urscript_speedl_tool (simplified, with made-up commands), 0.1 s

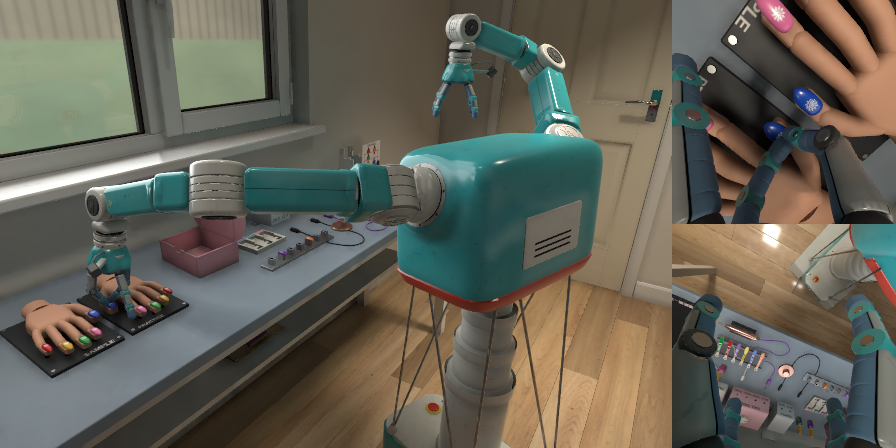R 331 188 1310, -1 100 0, -82 0 -57, 126, tips 0 -73 123, 72 0 123, 0 72 123, -72 0 123. L -473 515 839, -14 99 -9, -61 -16 -77, 0, tips 0 8 122, 88 0 115, 0 1 117, -84 0 117. Base. Camera 560, 0 37 93, 100 0 0

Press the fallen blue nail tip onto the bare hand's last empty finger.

right: speedl(in_tool([0.000, 0.000, 0.000, 0.00, 0.00, 0.00]), a=5)
right: rq_move(0)
right: set_thumb([0.000, 0.000, 0.000])
right: set_index([0.000, 0.000, 0.000])
right: set_middle([0.000, 0.000, 0.000])
right: set_ring([0.000, 0.000, 0.000])
left: speedl(in_tool([-0.001, -0.004, 0.006, 0.00, 0.00, 0.00]), a=5)
left: rq_move(255)
left: set_thumb([0.000, 0.000, 0.000])
left: set_index([-0.012, 0.000, 0.005])
left: set_middle([0.000, 0.000, 0.000])
left: set_ring([0.015, 0.000, 0.008])
set_base([0.000, 0.000, 0.00])
